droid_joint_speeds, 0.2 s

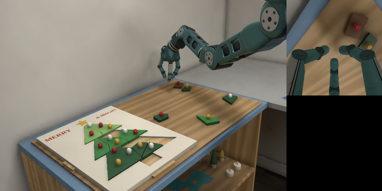R joints 20 53 54 27 -67 138, 703 -173 87, 15 -2 -99, -94 -32 -14, 24, tips 0 -21 153, 17 10 152, -17 10 153. Torso joints 604. Base. Camera -279 785 566, 72 -58 -39, -64 -76 -6

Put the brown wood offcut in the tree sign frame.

[0.22, 0.21, -0.57, -0.17, 0.54, 0.19, 0.83, 0.000, 0.000, 0.000, 0.000, 0.000, 0.000, 0.000, 0.000, 0.000, 0.000, 0.000, 0.000, 0.00]
